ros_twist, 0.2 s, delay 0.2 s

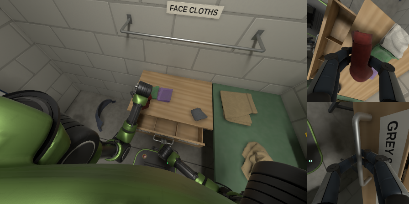R 275 -20 696, 67 9 -74, 74 -1 67, 0, tips 0 -2 142, 12 4 146, -12 2 145. L 489 180 955, 3 1 -100, 90 44 3, 10, tips 0 17 145, 12 -11 147, -12 -10 148. Base. Head 14 60. Camera 100 16 1637, 48 12 -87, 24 -97 0

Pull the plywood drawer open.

right_twist: {linear: {x: -0.039, y: -0.001, z: -0.001}, angular: {x: -0.01, y: 0.01, z: 0.02}}
right_gripper: {position: 0.000}
right_thumb: {thumb_x: 0.000, thumb_y: 0.000, thumb_z: 0.000}
right_index: {index_x: 0.000, index_y: 0.000, index_z: 0.000}
right_middle: {middle_x: 0.000, middle_y: 0.000, middle_z: 0.000}
left_twist: {linear: {x: 0.000, y: 0.000, z: 0.000}, angular: {x: 0.00, y: 0.00, z: 0.00}}
left_gripper: {position: 0.000}
left_thumb: {thumb_x: 0.000, thumb_y: 0.000, thumb_z: 0.000}
left_index: {index_x: 0.000, index_y: 0.000, index_z: 0.000}
left_middle: {middle_x: 0.000, middle_y: 0.000, middle_z: 0.000}
cmd_vel: {linear: {x: 0.000, y: 0.000}, angular: {z: 0.00}}
head: {pan: 0.00, tilt: 0.00}
